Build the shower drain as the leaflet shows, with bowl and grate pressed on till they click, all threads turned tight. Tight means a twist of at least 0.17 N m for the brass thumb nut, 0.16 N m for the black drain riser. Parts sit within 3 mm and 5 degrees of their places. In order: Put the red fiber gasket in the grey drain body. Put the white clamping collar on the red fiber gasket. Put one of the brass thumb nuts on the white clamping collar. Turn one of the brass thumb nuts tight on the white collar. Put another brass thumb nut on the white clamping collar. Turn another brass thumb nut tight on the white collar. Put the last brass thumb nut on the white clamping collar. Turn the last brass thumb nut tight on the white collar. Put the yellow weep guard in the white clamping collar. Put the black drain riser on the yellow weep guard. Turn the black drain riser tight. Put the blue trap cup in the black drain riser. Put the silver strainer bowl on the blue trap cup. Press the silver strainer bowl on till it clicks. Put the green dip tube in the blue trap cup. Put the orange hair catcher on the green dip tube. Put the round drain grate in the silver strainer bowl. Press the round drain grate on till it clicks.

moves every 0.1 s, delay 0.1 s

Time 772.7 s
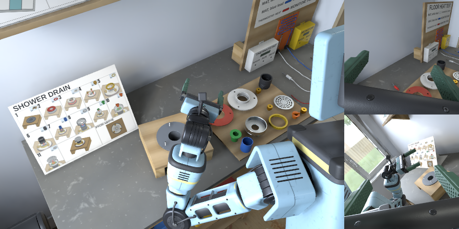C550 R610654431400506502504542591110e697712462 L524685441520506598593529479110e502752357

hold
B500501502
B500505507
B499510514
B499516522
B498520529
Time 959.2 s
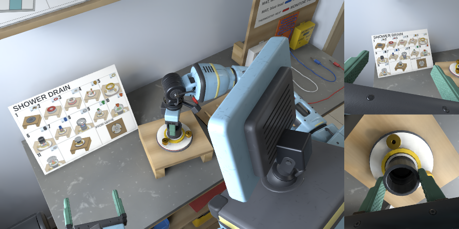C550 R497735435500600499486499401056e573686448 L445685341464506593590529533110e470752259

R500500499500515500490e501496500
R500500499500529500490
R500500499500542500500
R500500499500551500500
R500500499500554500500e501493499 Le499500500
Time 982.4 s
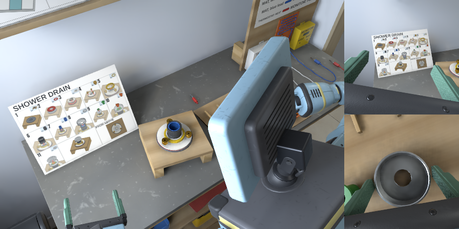C550 R584762459483593532590501543091e669700446 L445685341464506593590529533110e470752259

R500500500500500500490
R499494500500500500490
R499484500500499500490
R494471499500496499500
R487461496500494499500
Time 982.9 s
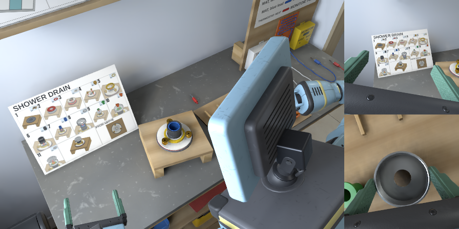C550 R584757459483593532590501544091e669699446 L445685341464506593590529533110e470752259

R478458494499493499500e481478511
R470460492499492500500e472470514
R463464491500491500500e465470516
R460469490500491500500e462472515
R458473489499491500500e457473512
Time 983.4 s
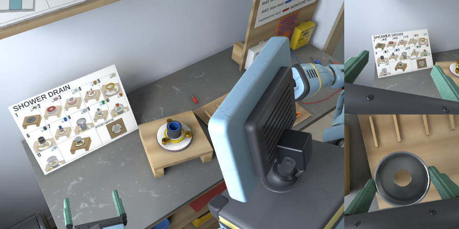C550 R566735454479594528581501559091e653684454 L445685341464506593590529533110e470752259

R456475488500491500500e456473509
R454478488500491500500e455476507
R453480488500492501500e455479504
R452483487500492501500e453481501
R452485487500491500500e454484499
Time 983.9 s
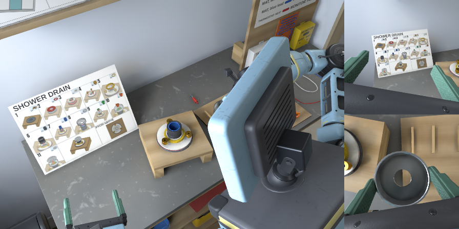C550 R541723447475594524570501571091e628671457 L445685341464506593590529533110e470752259

R451487487500491501500e455487497
R451490487500491501500e455490495
R451492487500491501500e455493493
R450495487501491501500
R451500487501492501500
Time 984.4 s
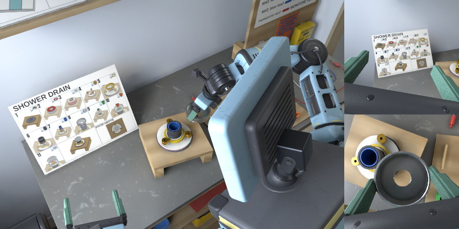C550 R514718440471594519557501582091e603666454 L445685341464506593590529533110e470752259

R453507487501492501500
R463512490501493502500
R478516495500495502500
R490514499500497501500
hold
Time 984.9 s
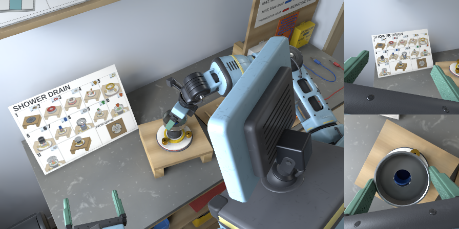C550 R497724435467593516547502588091e588670451 L444685341464506593590529533110e470752259

hold
R501499500
hold
R500502500
R500505499
R500507498
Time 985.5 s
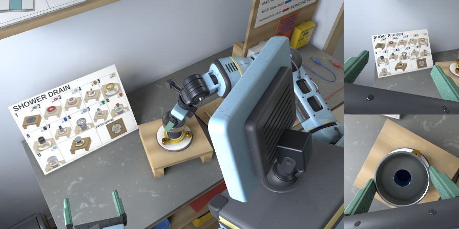C550 R497725435467593516547502588091e587671451 L445685341464506593590529533110e470752259

R500506499
R500505500
hold
hold
hold
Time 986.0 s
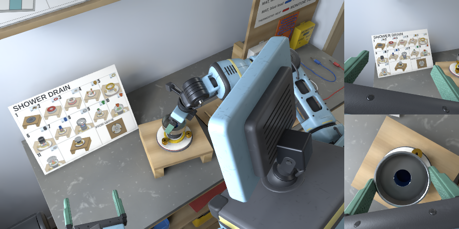C550 R497728435467593516547502588091e587672451 L445685341464506593590529533110e470752259

R501502500
R501504500e500498499
R500503500
R500501500500500500512
hold
hold
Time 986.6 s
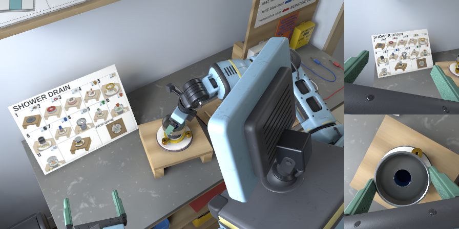C550 R497729435467593516547502588093e587672451 L445685341464506593590529533110e470752259

R500500500
R500500500500500499500
R500498500498500496500
R500497500496500493500
R501496500494500489500
